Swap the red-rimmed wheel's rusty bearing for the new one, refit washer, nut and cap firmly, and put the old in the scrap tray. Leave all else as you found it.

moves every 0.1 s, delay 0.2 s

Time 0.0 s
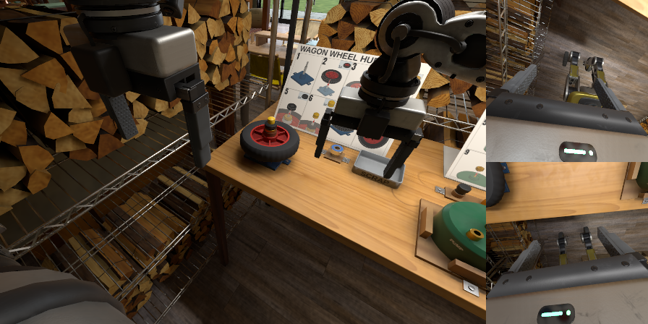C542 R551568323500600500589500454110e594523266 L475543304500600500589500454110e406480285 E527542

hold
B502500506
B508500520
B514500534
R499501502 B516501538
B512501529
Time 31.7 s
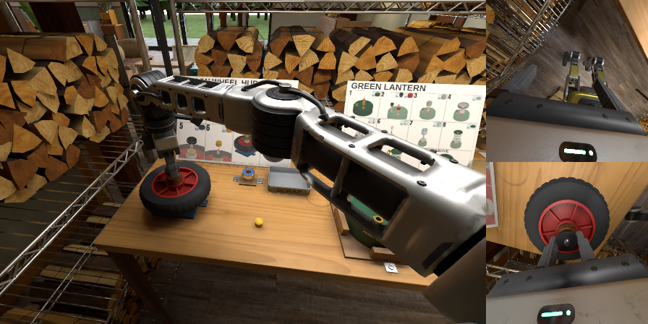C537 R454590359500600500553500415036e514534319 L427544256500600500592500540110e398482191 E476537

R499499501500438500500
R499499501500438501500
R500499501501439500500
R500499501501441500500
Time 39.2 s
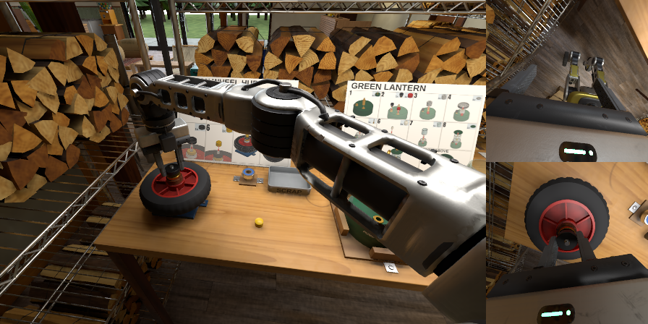C537 R454590359500600500584500555045e514534319 L427544256500600500592500540110e398482191 E476537

hold
R500500500500515499500
R500500500500539499500
R500500499500555500500
R500501499500560500500
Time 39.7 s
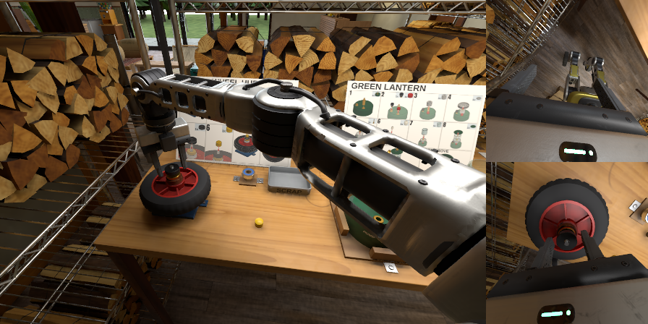C537 R454589359500600500588500547052e514534319 L427544256500600500592500540110e398482191 E476537

R500501500500561500500
R500500500500560500500
R500500500500560500500
R500500500500560500500
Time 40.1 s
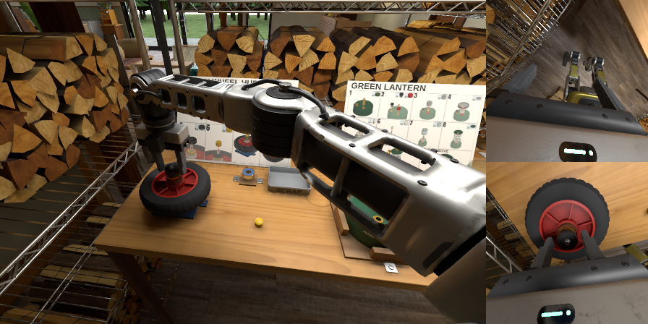C537 R454590359500600500594500465052e514534319 L427544256500600500592500540110e398482191 E476537

R500500500500560500500
R500500500500560500500
R500500500500561500500
R500500500500561500500
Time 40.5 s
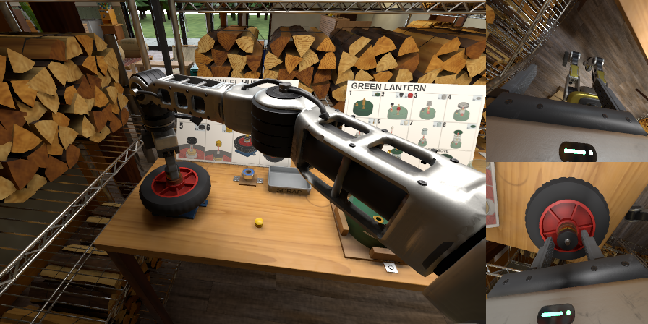C537 R454590359500600500522500402052e514534319 L427544256500600500592500540110e398482191 E476537

R500500500500560500500
R500500500500560500500
R500500500500560500500
R500500500500560500500
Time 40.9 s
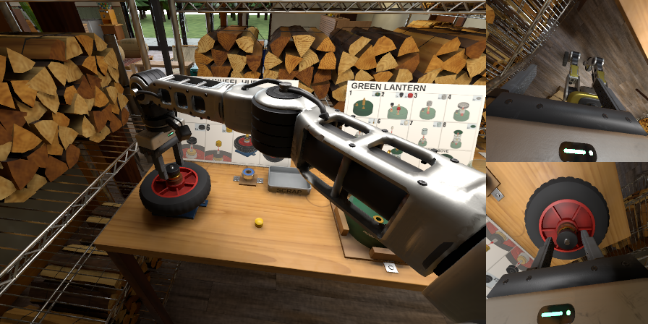C537 R454590359500600500447500415052e514534319 L427544256500600500592500540110e398482191 E476537

R500500500500560500500
R500500500500561500500
R500500500500561500500
R500500500500560500500
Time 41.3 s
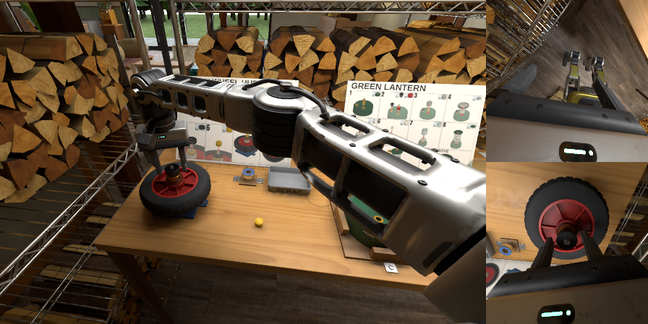C537 R454590359500600500401500488052e514534319 L427544256500600500592500540110e398482191 E476537

R500500500500560500500
R500500500500560500500
R500500500500560500500
R500500500500560500460
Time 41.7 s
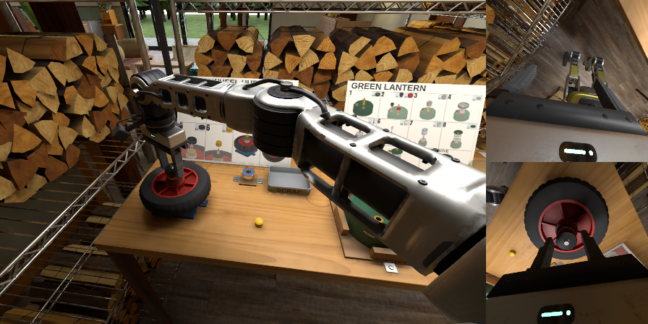C537 R454590359500600500437499578052e515534319 L427544256500600500592500540110e398482191 E476537

R500501500500545500460
R499500501500521500464
hold
hold
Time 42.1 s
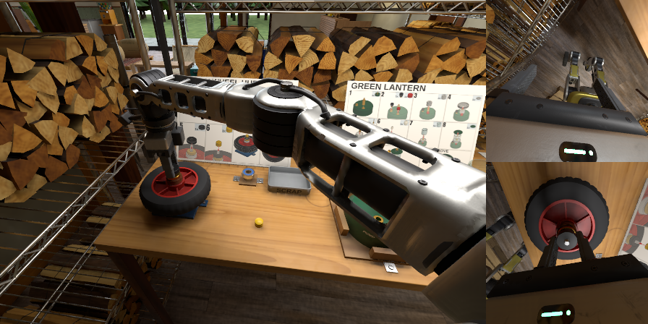C537 R454590359500600501501499600035e514534319 L427544256500600500592500540110e398482191 E476537

R499500501500484501500
R499500501500460501500
R499500501500444500500
R499500501500440500500
